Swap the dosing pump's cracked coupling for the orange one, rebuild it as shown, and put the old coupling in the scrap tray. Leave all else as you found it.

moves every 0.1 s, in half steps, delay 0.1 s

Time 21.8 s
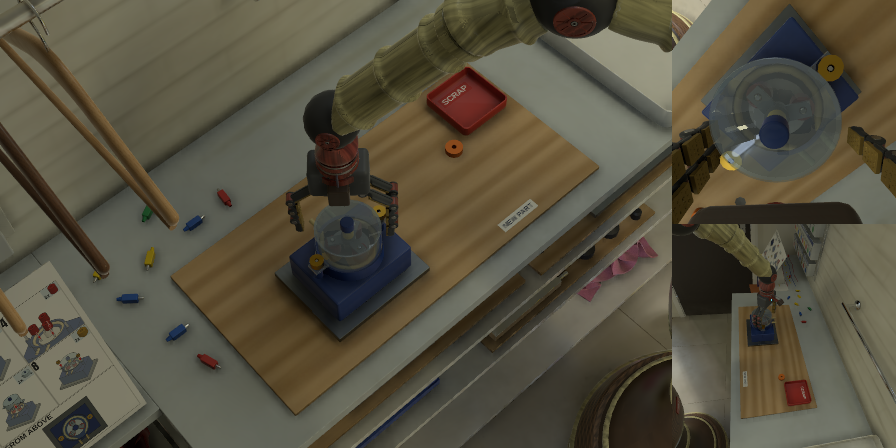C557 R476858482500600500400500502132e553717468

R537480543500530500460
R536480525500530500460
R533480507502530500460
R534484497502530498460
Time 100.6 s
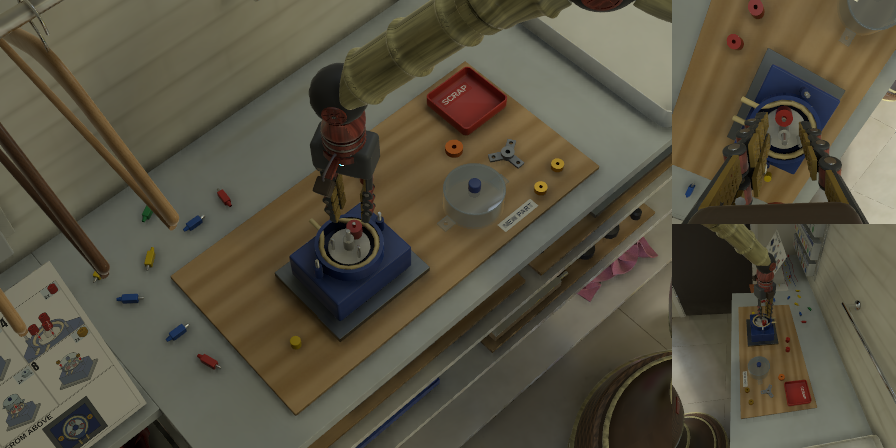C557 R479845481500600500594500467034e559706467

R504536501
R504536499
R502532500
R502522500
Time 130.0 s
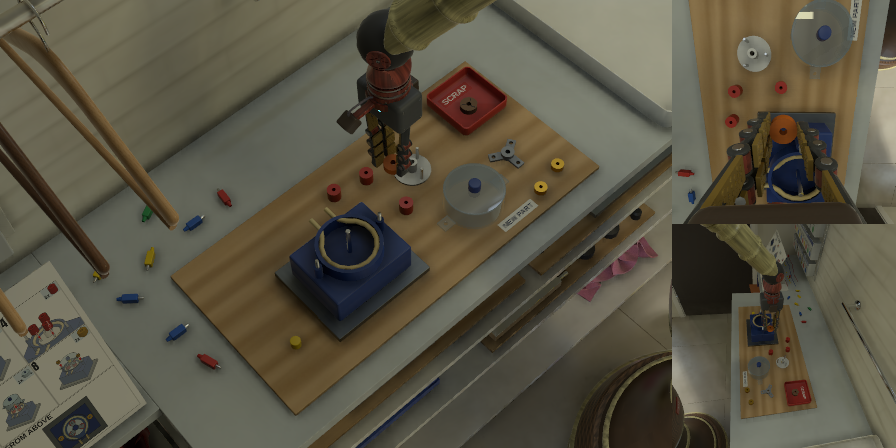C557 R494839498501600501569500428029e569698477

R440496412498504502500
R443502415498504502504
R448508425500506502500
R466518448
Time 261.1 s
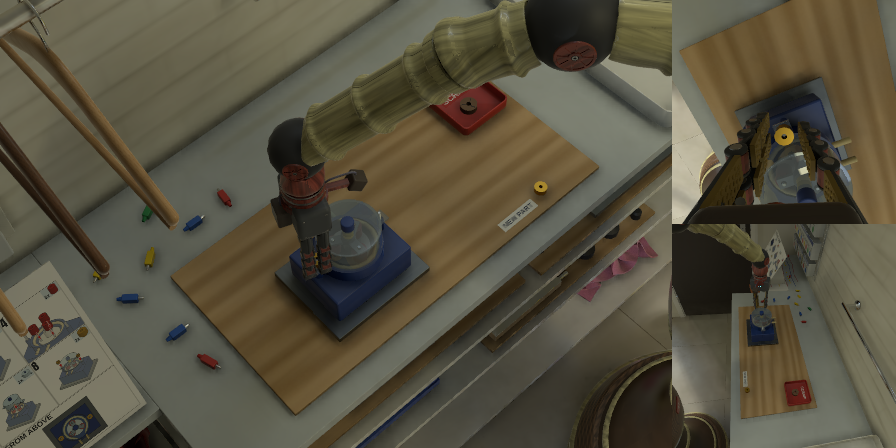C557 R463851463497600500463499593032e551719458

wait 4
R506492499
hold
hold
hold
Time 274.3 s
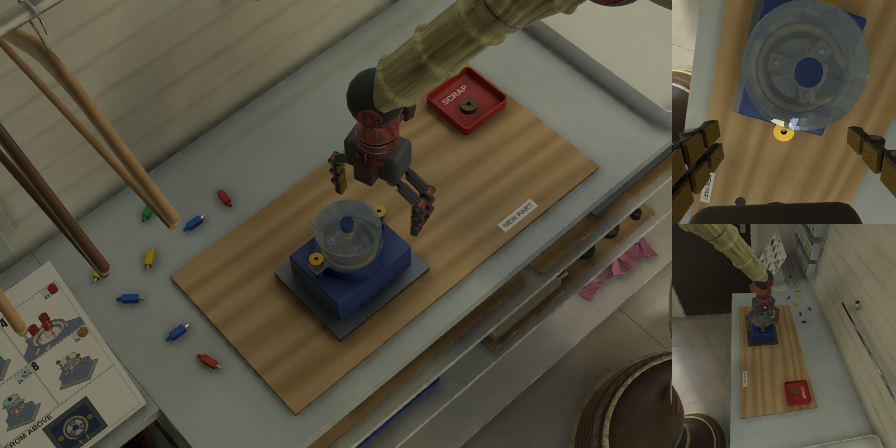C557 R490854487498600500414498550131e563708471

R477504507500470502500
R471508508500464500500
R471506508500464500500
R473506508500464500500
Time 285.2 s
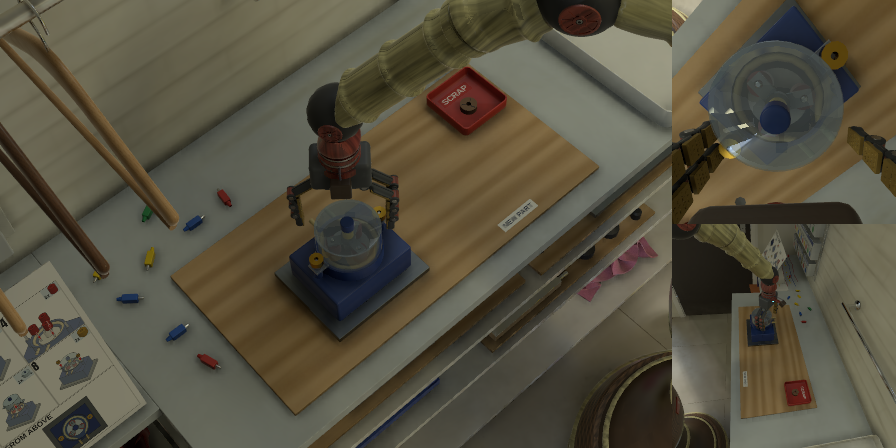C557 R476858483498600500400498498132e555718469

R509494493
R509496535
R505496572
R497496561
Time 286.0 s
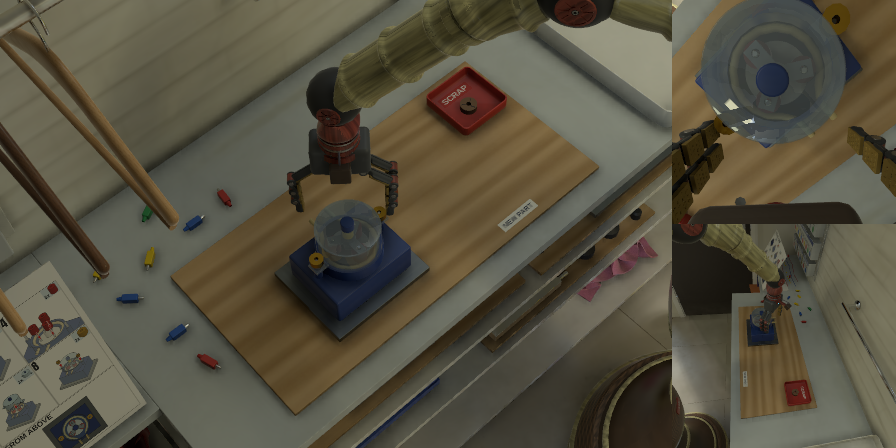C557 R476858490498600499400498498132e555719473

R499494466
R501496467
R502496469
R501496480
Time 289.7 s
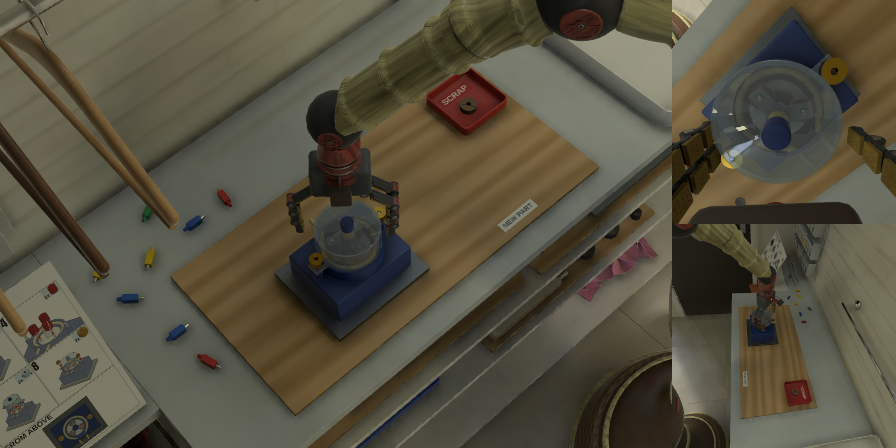C557 R476858481498600500400498498132e555718468

R522484539500522502460
R533482548498526500460
R537482543498526500500
R536484527500526500460
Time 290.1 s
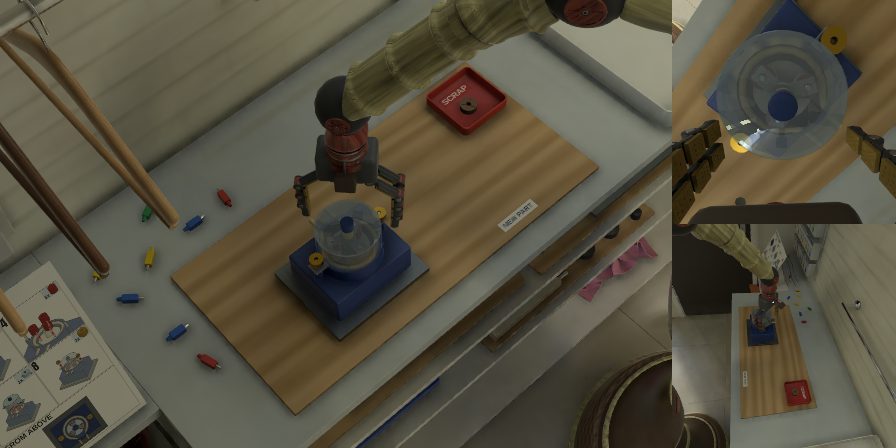C557 R479856487497600499401497511128e557715471

R533484507500526498460
R532488497500526498460
R532490495500526500460
R531494493500526500460
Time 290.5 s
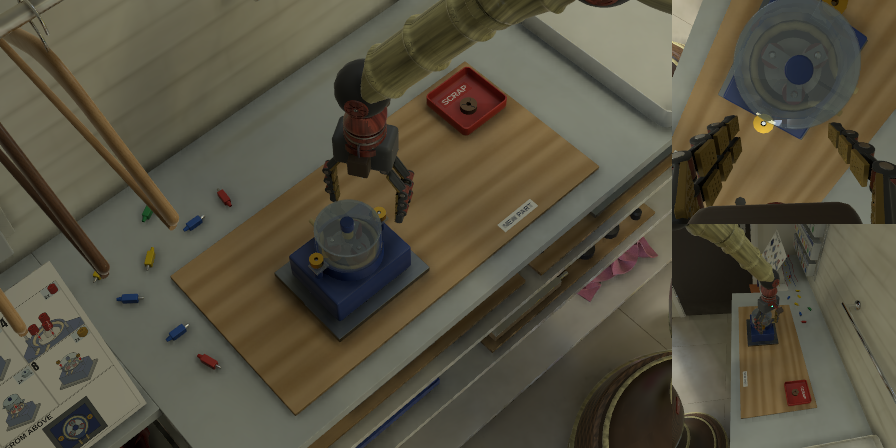C557 R486854490498600499405498530094e561710473

R531496491500524498460
R519496489500516498460
R505496491500506500460
R497496492500500500460
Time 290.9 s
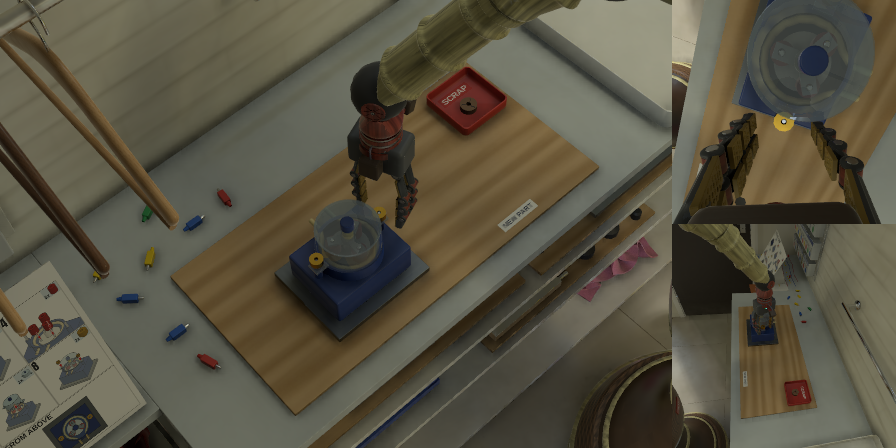C557 R491853488498600499411498545058e563708472

R499496492500498500465
hold
R502496498500500500500
R504496499
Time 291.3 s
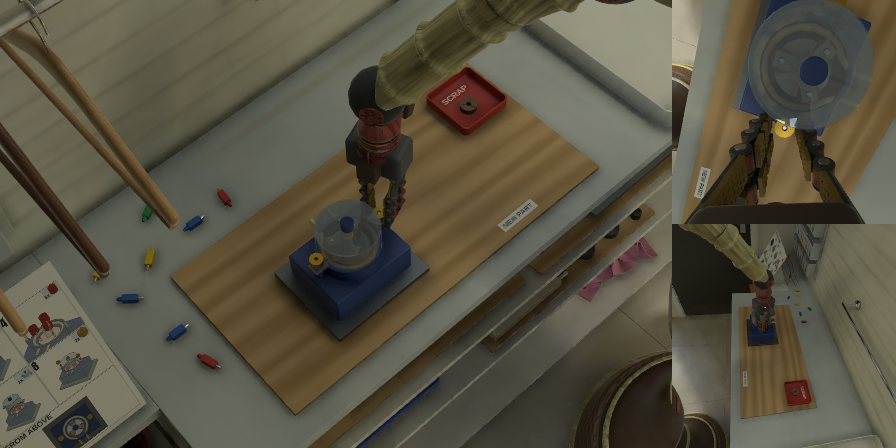C557 R490853487497600500411498545023e563708471

hold
hold
hold
hold
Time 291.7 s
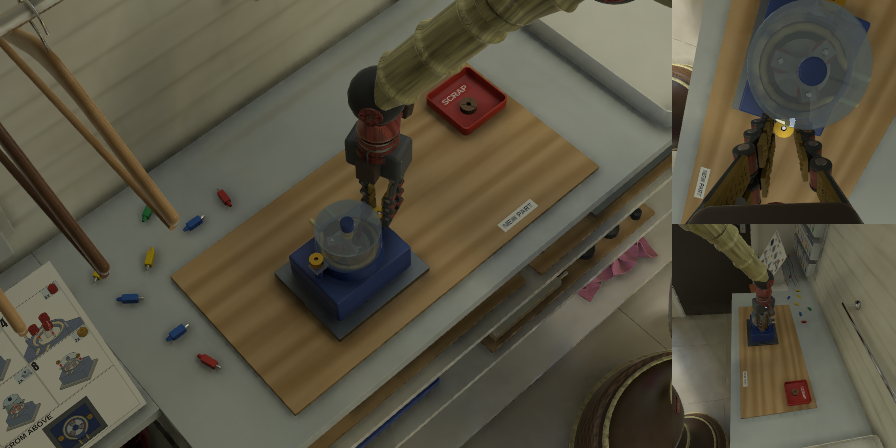C557 R490853487498600500411498545022e563708471

R504496499500506500500
R504496499500510500500
R506496499500512500500
R506496499500512500500
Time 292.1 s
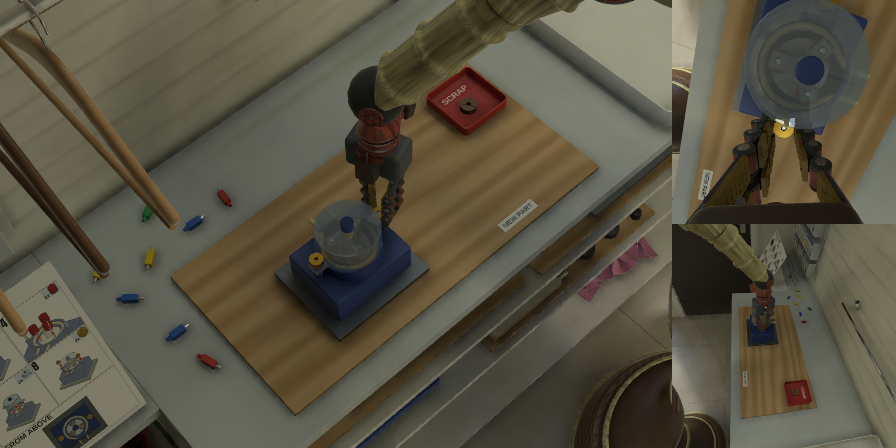C557 R490853487498600500413498549022e563708471

R506496499500510500500
R504496499500508500500
hold
R504496499500504500500
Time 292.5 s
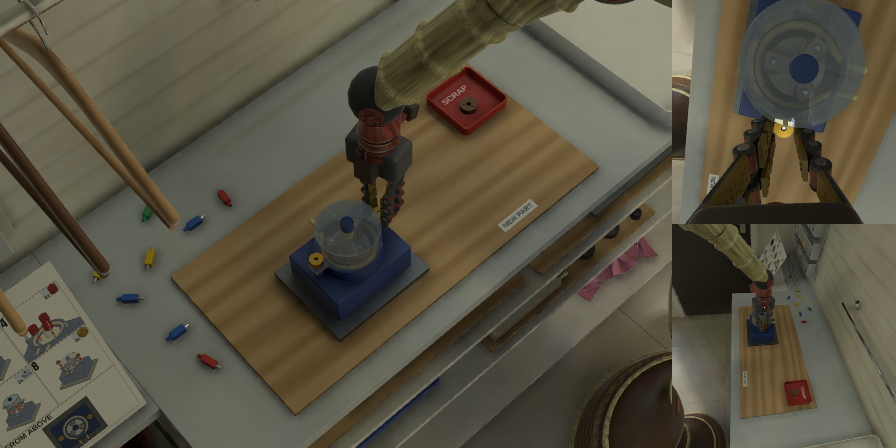C557 R490853487498600500416498555022e563708471

R504496499500506500500
hold
R502496500500498500500
hold
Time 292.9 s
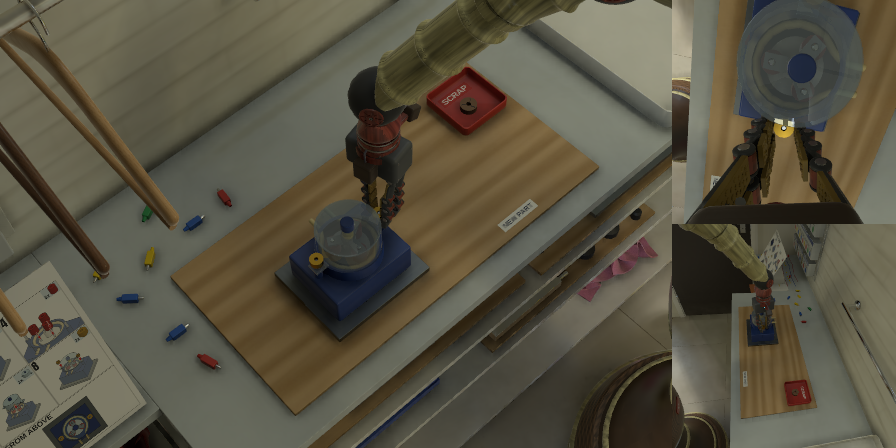C557 R491853487498600500418498556022e563708471

hold
R504496499500500500500
hold
R504496499500500500510
R504496499500500500508
hold
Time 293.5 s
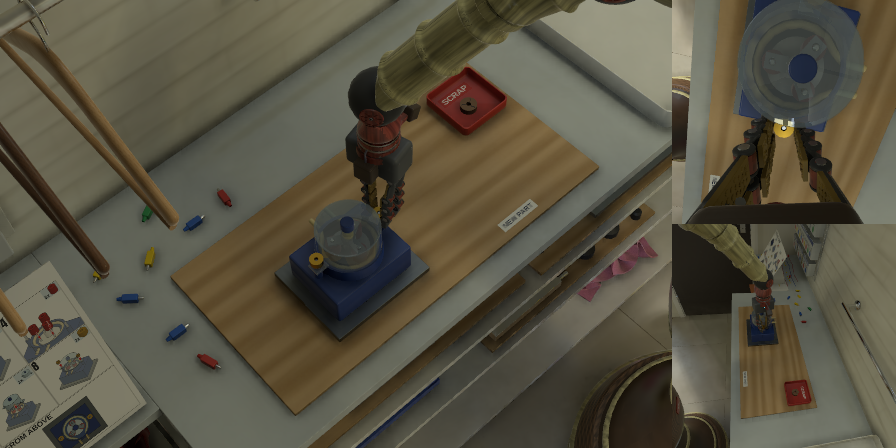C557 R490853487498600500417498556022e563708471

hold
hold
R500496502
hold
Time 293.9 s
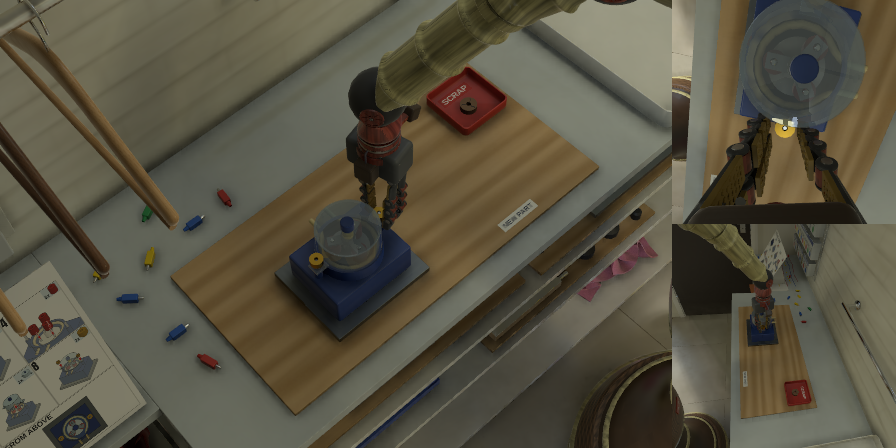C557 R491853487498600500417498556030e563708471

hold
hold
R504468499500500500540
R504438499500500500540
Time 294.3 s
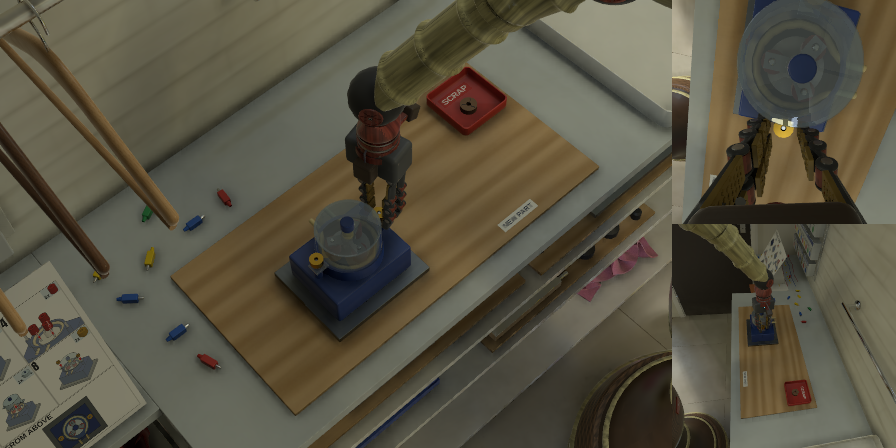C557 R491853487498600500417498556030e563708471

R502420500500506502540
R504426497500512500540
R493448495500522500540
R484472490498532498540
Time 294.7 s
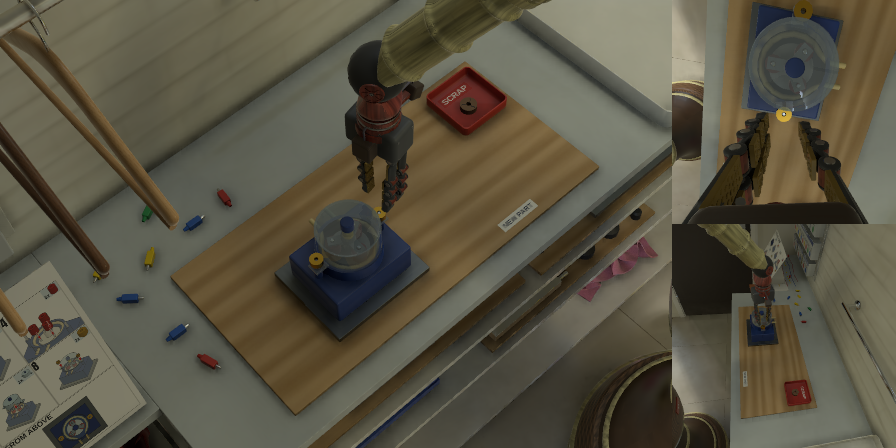C557 R491838487497600500421497561037e568699470

R480488487498536498540
R478490487500536500540
R480492487500536500540
R482490487500536500540
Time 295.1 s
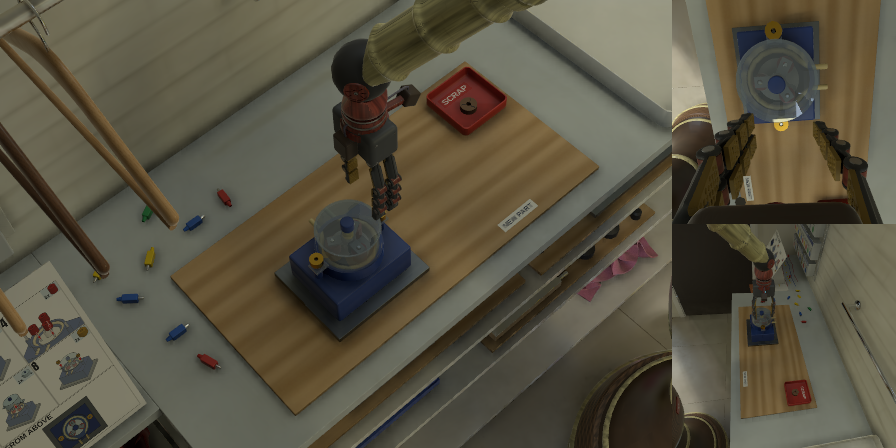C557 R485836484498600500439499579071e567699468

R482492487498536500540
R480494485498536502540
R480496487500536500538
R482498487500536500500
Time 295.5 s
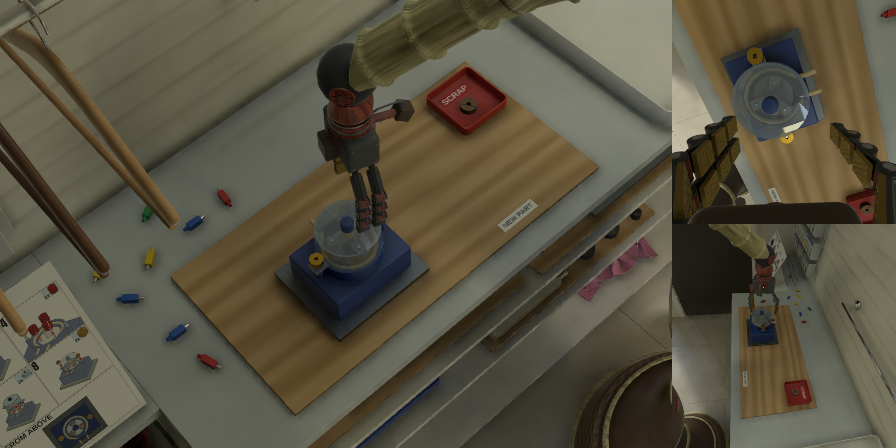C557 R481835481498600500463499593107e565701467

R480498487500536500500
R480498487500536502500
R480502485500536502500
R482504487498536500500
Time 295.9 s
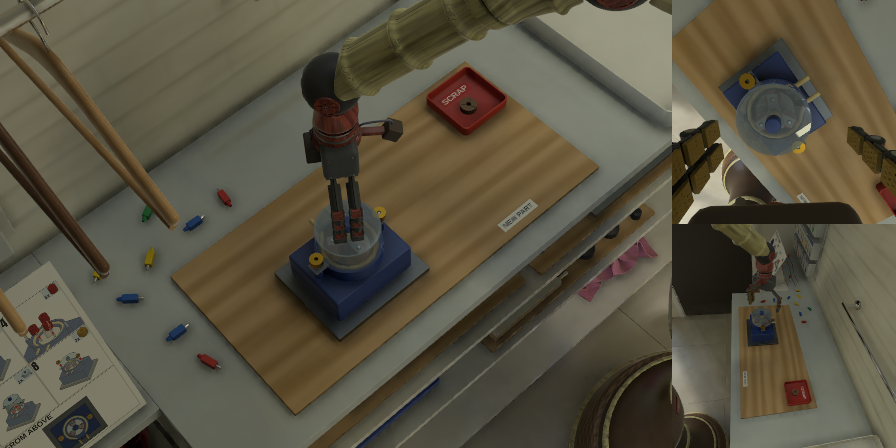C557 R476836478498600500489499599131e562704465

R484508488498536500500
R489512492500534502500
R495508495500520502500
hold
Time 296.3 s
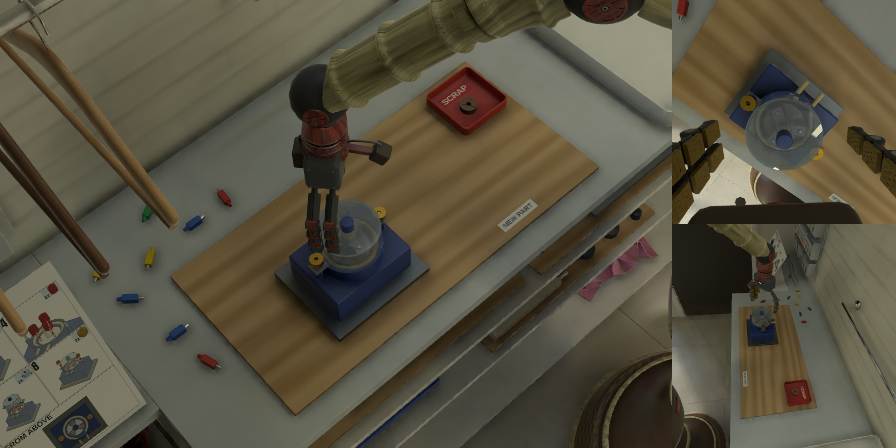C557 R472839475498600500515500599131e559707464

hold
R504496501500500500500
hold
hold
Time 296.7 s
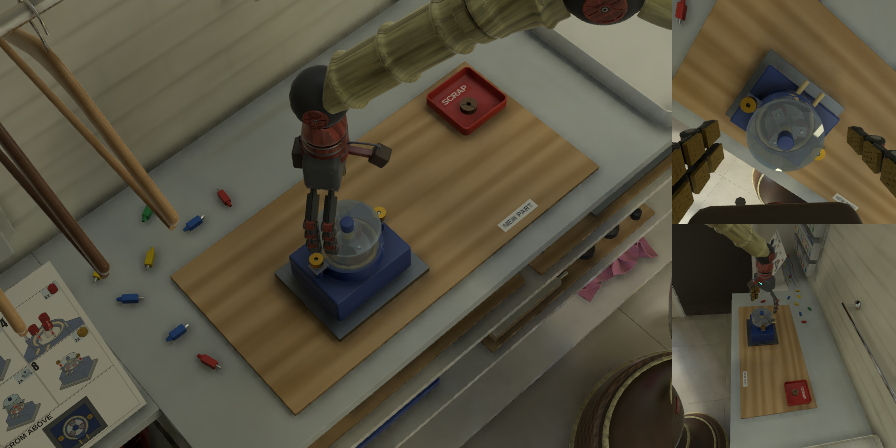C557 R472839475498600500516500599131e559708464

R500522500
R500548500
R502566500
R500562500
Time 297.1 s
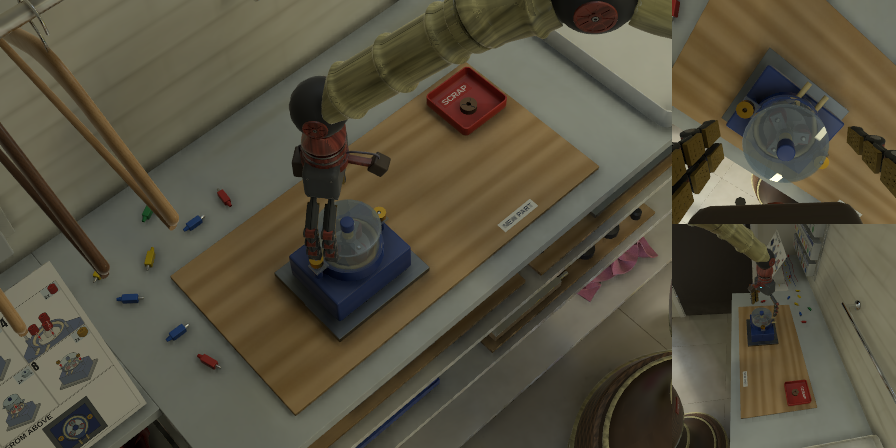C557 R472846475498600500516500599131e557712464

R502556500
R504544501
R507524507
R506504511
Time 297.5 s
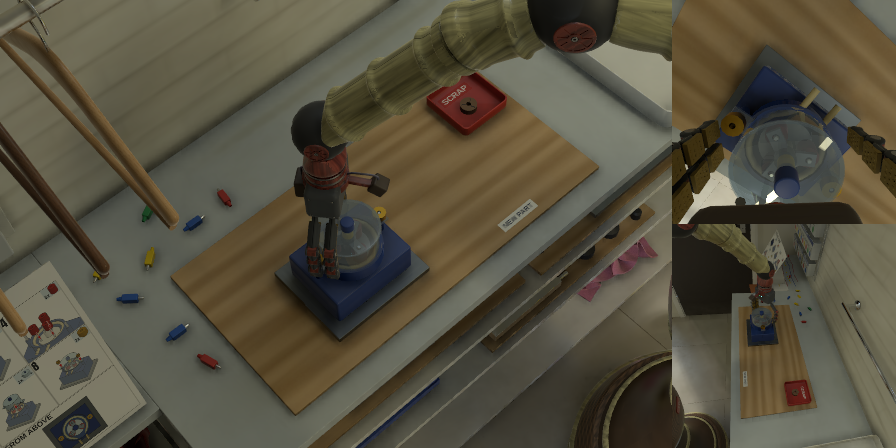C557 R471858476498600500516500599131e553720465

R494494511
R481494507
R469494509
R467496509
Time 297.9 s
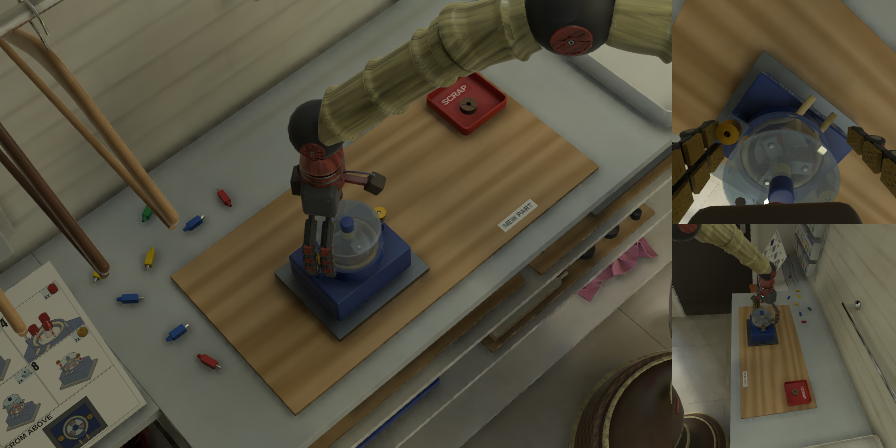C557 R469858477498600500515500599131e552722465

R471496506
R473494506
R485494506
R495494505
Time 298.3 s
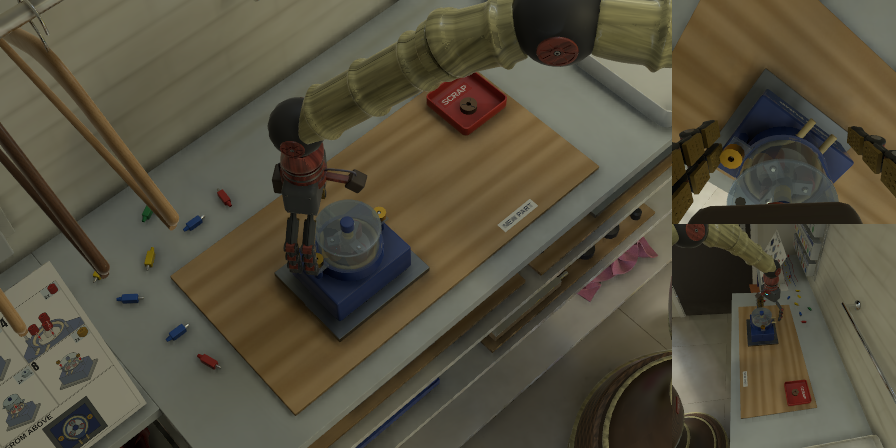C557 R462858478498600500515500599132e549727466

hold
hold
hold
R499494496
R503494491
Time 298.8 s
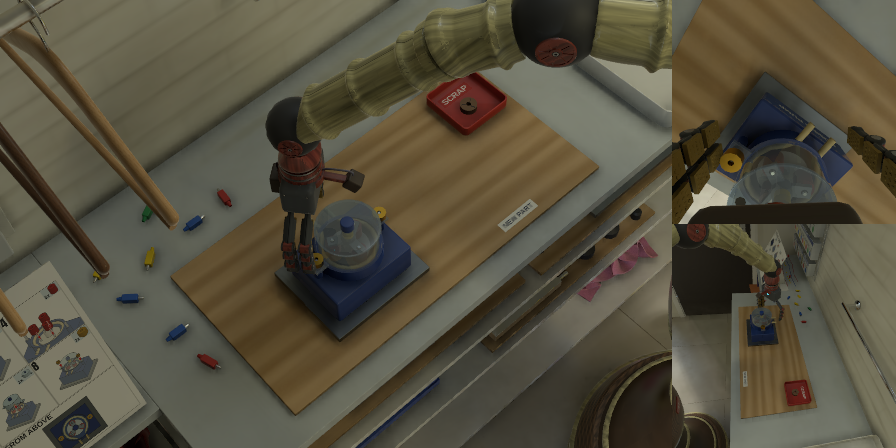C557 R462858478498600500516500599132e549727466

R538496486
R575498487
R564494495
R525494506
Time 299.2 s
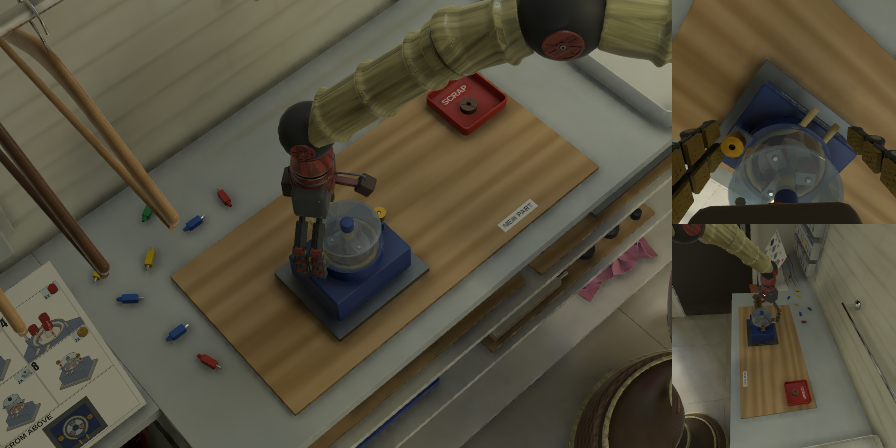C557 R469858476498600500516500599131e552722465

R492498511
R475500508
R469498509
R471496508
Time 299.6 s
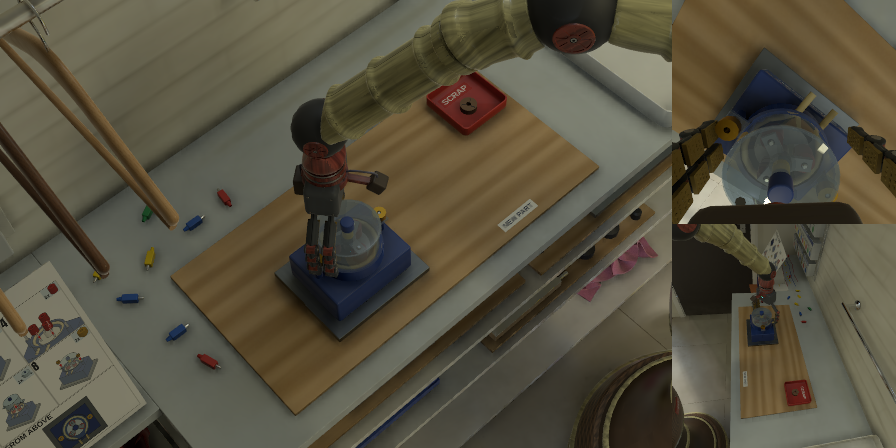C557 R469858477498600500515501599132e552722466

R473494506
R471492506
R480494501
R495494495
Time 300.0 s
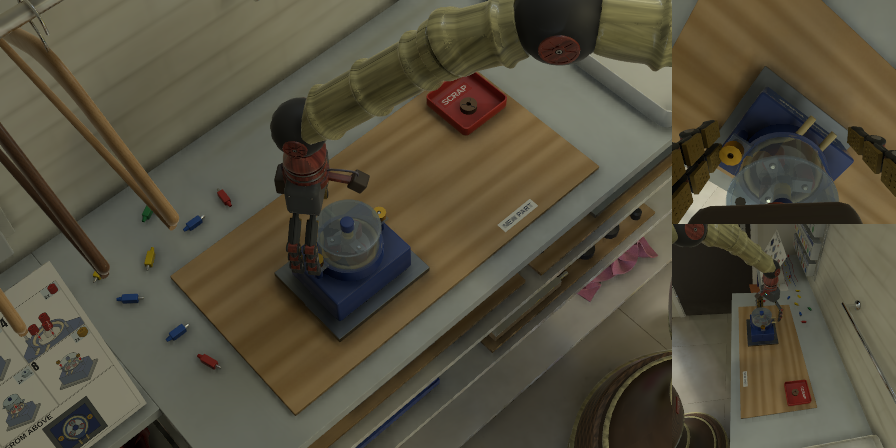C557 R463858478498600500515500599132e549727466

R538496486
R573494485
R564494495
R525494506
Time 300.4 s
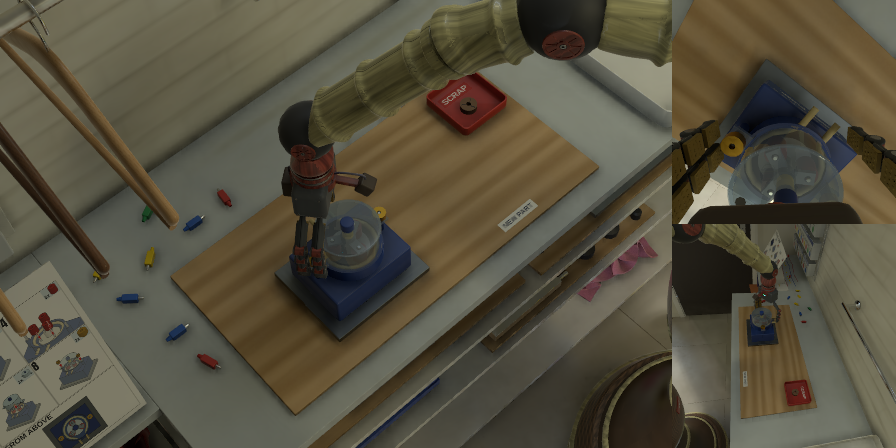C557 R469858476498600500516500599131e552721465

R492500511
R473500508
R469498507
R471496508
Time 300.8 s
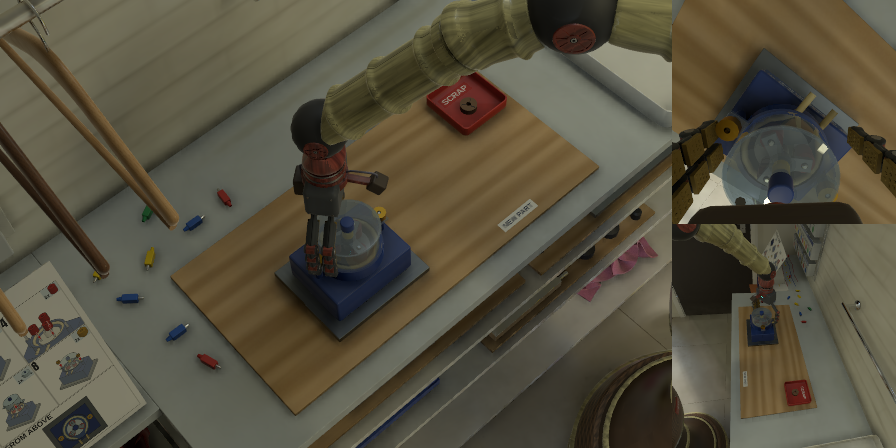C557 R469858477498600500515500599132e552722466

R473494506
R473492506
R480494501
R495494495
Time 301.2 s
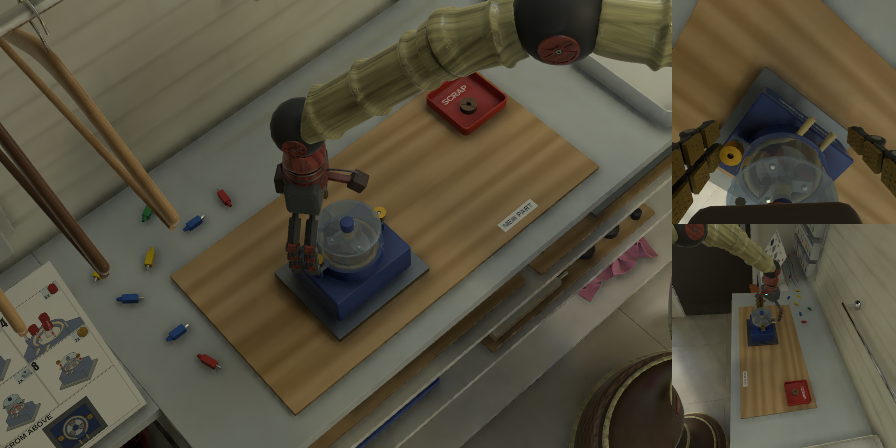C557 R463858478498600500515500599132e549727466

R538496486
R575496485
R562494495
R525494506
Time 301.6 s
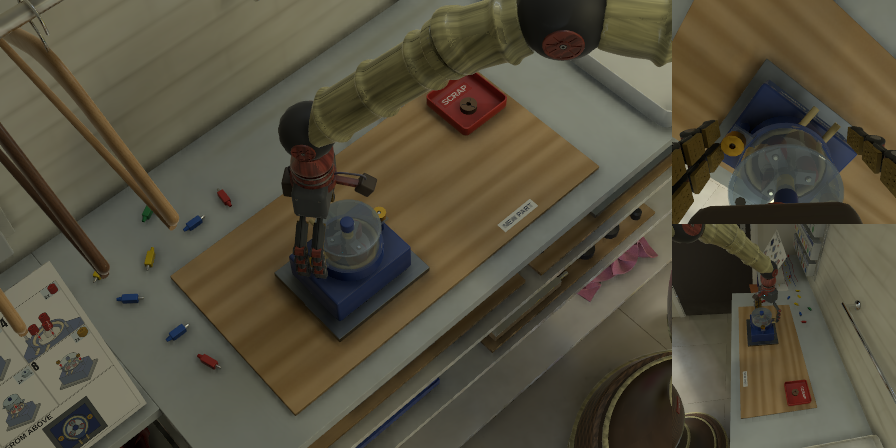C557 R469858476498600500516500599131e552721465

R492498511
R475500508
R467498509
R469496509
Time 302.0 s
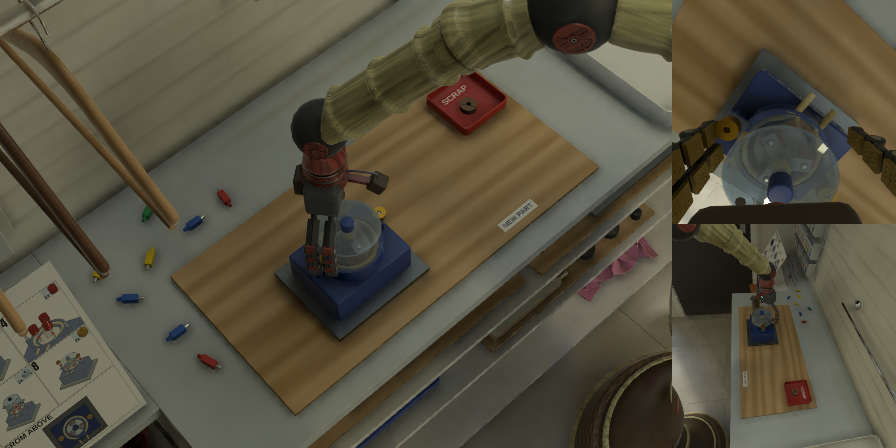C557 R469858477498600500515500599132e552722466

R473494506
R473494506
R480494501
R495494495
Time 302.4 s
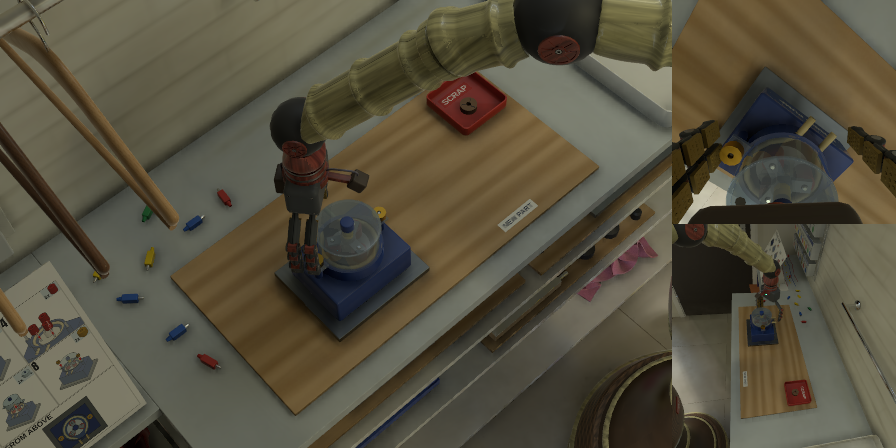C557 R463858478498600500515500599132e549727466

R538496486
R575496485
R562494495
R525494506
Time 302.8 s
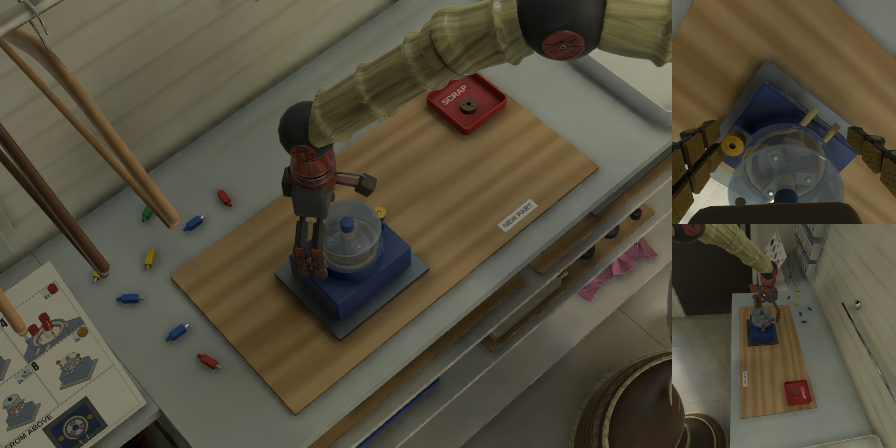C557 R469858476498600500516500599131e552722465

R492498511
R475500508
R469498507
R469496509
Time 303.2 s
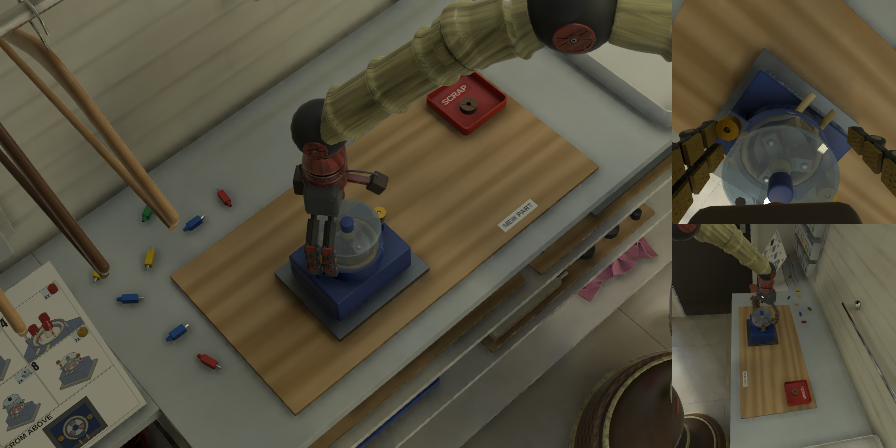C557 R469858477498600500515500599132e552722466

R471494508
R473492508
R484494504
hold
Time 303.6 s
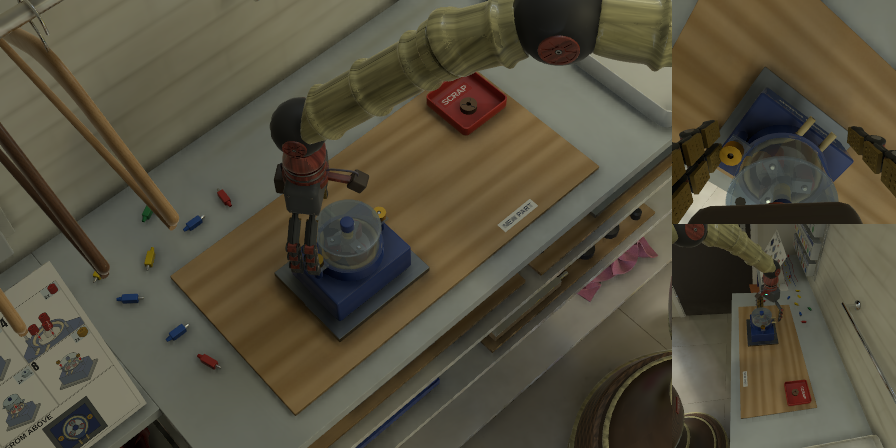C557 R463858478498600500515500599132e549727466

R501494504
hold
hold
R498494498
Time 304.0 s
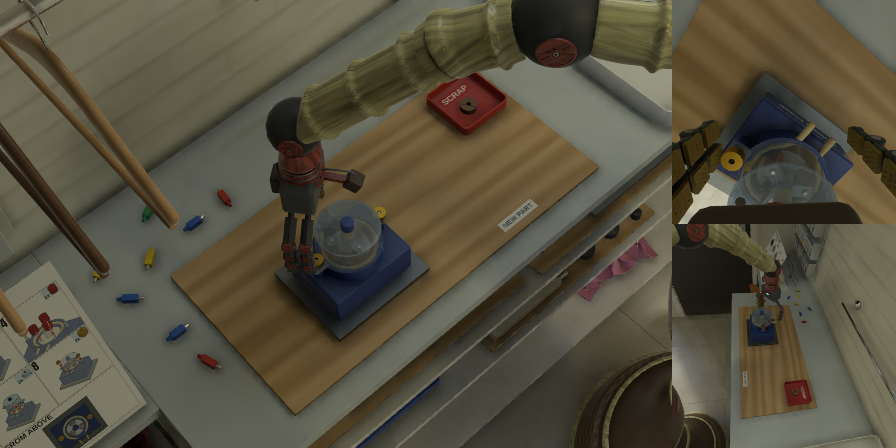C557 R462858478498600500516500599132e549727466

R503494492
R538496486
R573496485
R562494495
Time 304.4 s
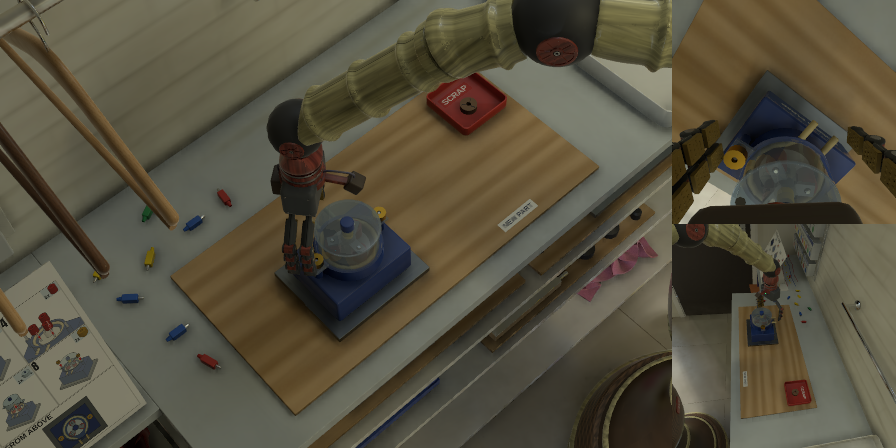C557 R464858477498600500516500599131e550725465

R525494506
R492498511
R475500508
R469498507
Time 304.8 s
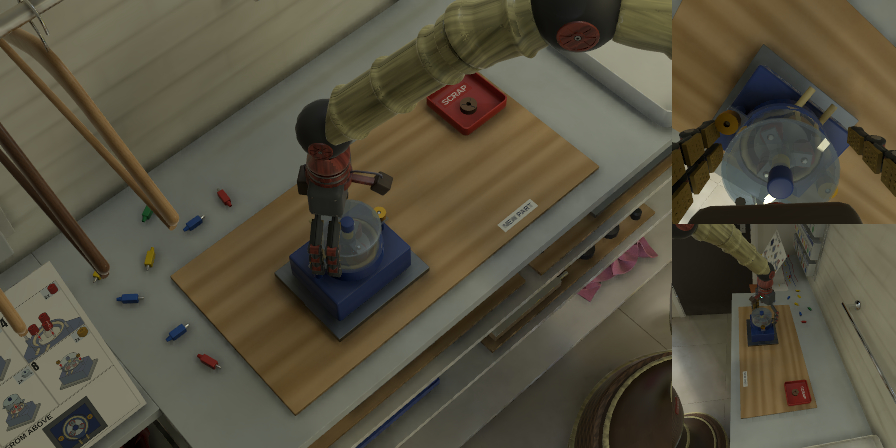C557 R471858477498600500515500599132e553721465

R471496508
R473494506
R473492506
R482494501
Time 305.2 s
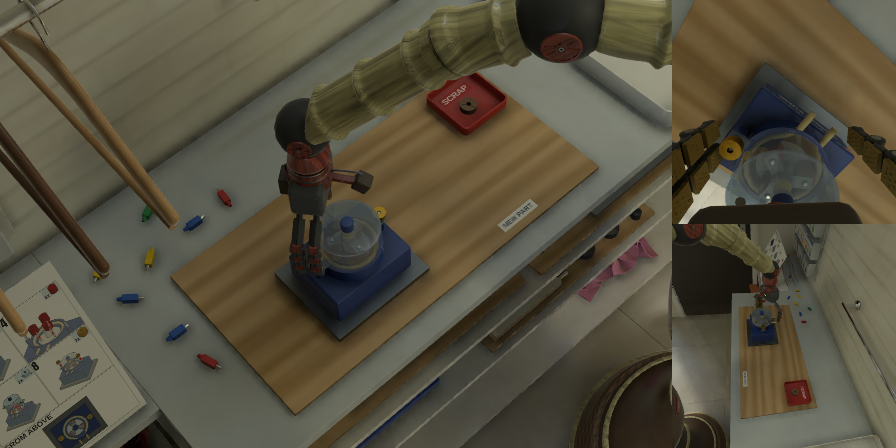C557 R464858478498600500515500599132e550725466

R495494493
R536496487
R575496485
R564494495
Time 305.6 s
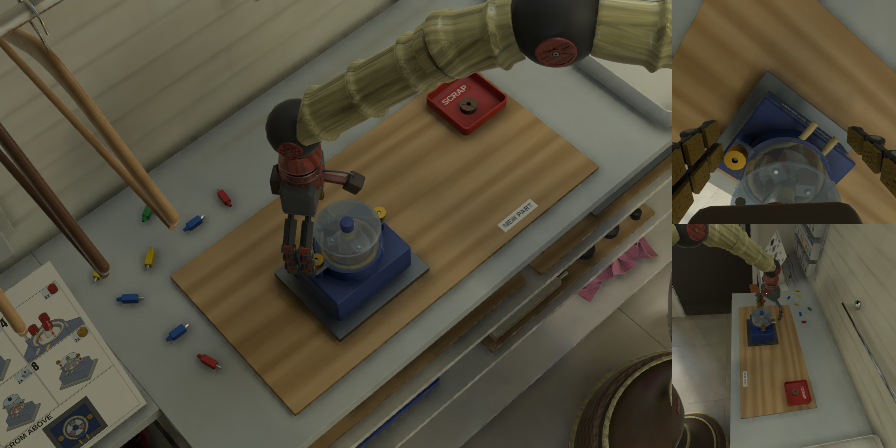C557 R464858477498600500516500599131e550725465

R525494506
R492498511
R475500508
R469498509
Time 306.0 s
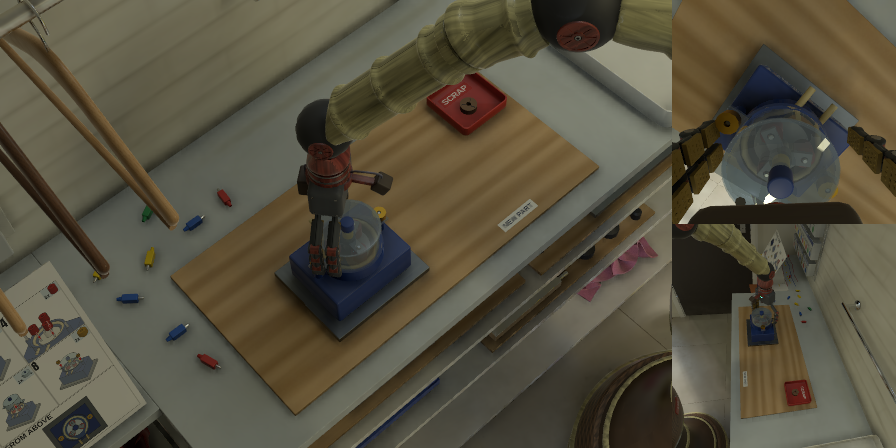C557 R471858477498600500515500599132e553721465

R471496506
R473494506
R473492506
R480494499
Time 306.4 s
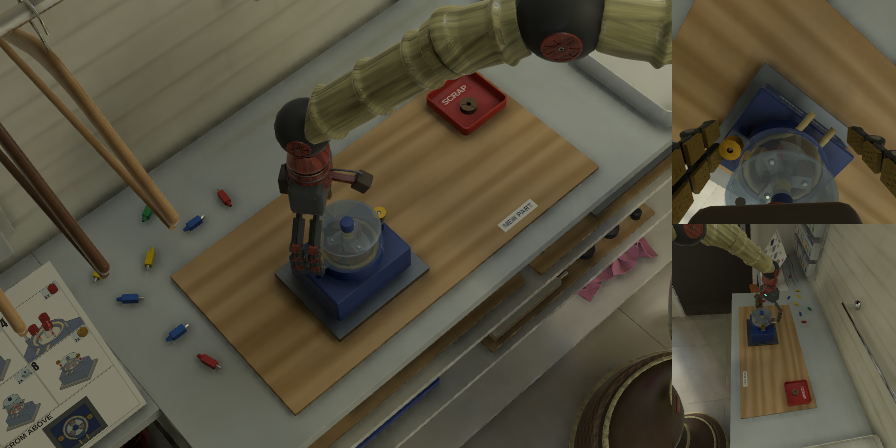C557 R464858478498600500515500599132e550725466

R493494493
R538496486
R575496487
R564494497
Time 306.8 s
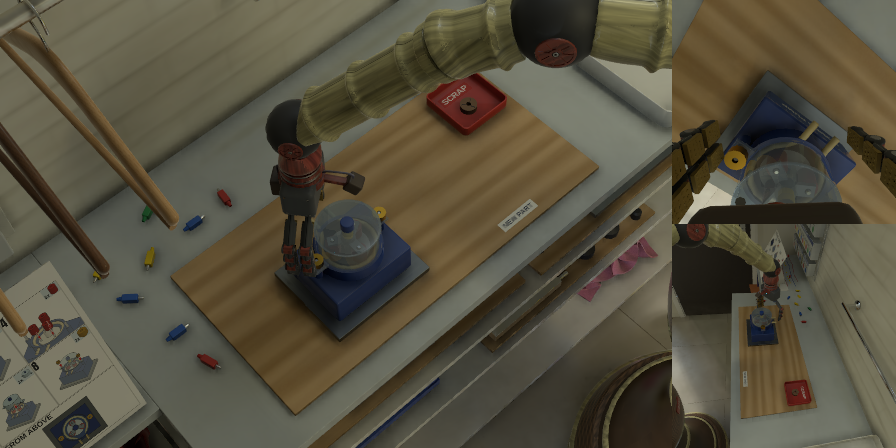C557 R464858477498600500516500599131e550725465

R525494506
R491498509
R475500508
R469498509
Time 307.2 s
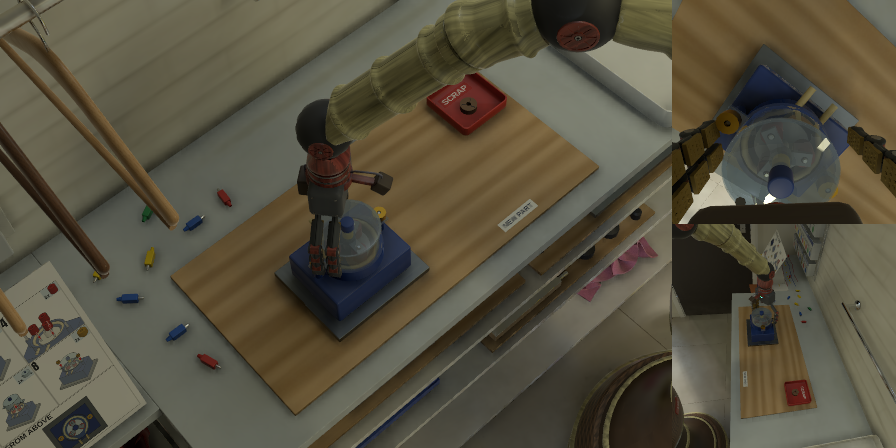C557 R471858477498600500515500599132e553721465

R471496506
R473494506
R473492506
R480494499
